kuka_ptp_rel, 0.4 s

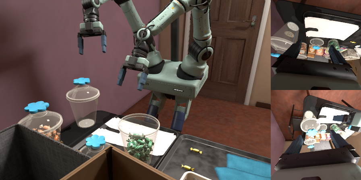R joints -15 3 -9 94 -4 51 -24, 420 -185 312, 39 28 -88, -43 90 9, 94. L joints -36 23 -6 112 -70 33 79, 420 7 183, 56 -3 -83, 4 100 -1, 94. Torso joints 278. Camera 1146 466 522, -79 -47 -39, -51 86 -1

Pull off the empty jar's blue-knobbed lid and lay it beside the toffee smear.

R: PTP_REL {A1 9.10, A2 4.85, A3 1.13, A4 0.85, A5 22.31, A6 -8.16, A7 -31.03}
L: PTP_REL {A1 -4.87, A2 16.43, A3 -1.39, A4 -1.22, A5 -35.88, A6 6.86, A7 41.81}
